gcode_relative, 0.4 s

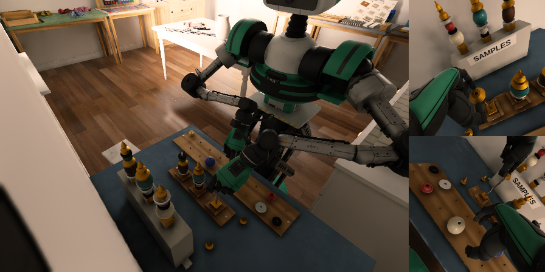R 317 44 78, -1 0 -100, 92 38 0, 57, tips 15 11 124, 24 83 126, 6 83 125, -10 40 66, -22 40 59. L 496 116 146, 3 -26 -96, -100 1 -3, 20, tips 17 -23 107, 17 -71 108, 7 -45 63, -10 -43 56, -22 -41 51. Base. Camera 797 381 702, -50 -56 -66, -75 66 1

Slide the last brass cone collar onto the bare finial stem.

T1 G91 G1 X0.0 Y0.0 Z0.0 A0.0 B0.0 C0.0 S57.1
T2 G91 G1 X-0.4 Y-4.1 Z-6.0 A0.0 B0.0 C0.0 S4.5
